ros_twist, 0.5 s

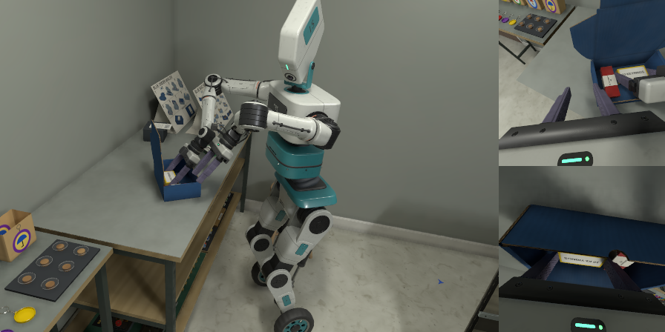R 558 -139 822, 64 6 -77, -9 100 0, 104. L 464 46 932, 64 5 -77, 9 -100 1, 55. Base. Camera 703 1317 1663, -30 -84 -46, -95 29 9

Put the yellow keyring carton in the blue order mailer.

right_twist: {linear: {x: 0.000, y: 0.000, z: -0.001}, angular: {x: 0.00, y: 0.00, z: 0.00}}
right_gripper: {position: 0.119}
left_twist: {linear: {x: 0.000, y: 0.000, z: 0.000}, angular: {x: 0.00, y: 0.00, z: 0.00}}
left_gripper: {position: 0.055}
cmd_vel: {linear: {x: 0.000, y: 0.000}, angular: {z: 0.000}}
